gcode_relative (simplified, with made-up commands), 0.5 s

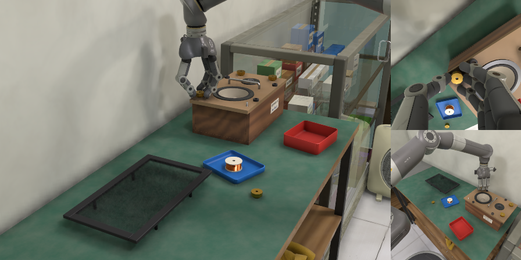R 734 -239 147, -3 -2 -100, -79 -61 4, 24, tips 0 -22 175, 30 16 177, 0 25 179, -30 14 176. Base. Camera 378 1218 683, 22 -88 -41, -97 -24 -1

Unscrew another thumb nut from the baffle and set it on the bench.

G91 G1 X-1.4 Y0.7 Z-0.1 A-0.1 B0.1 C58.3 S9.3
M100 (ring) 0.0 -0.9 0.2
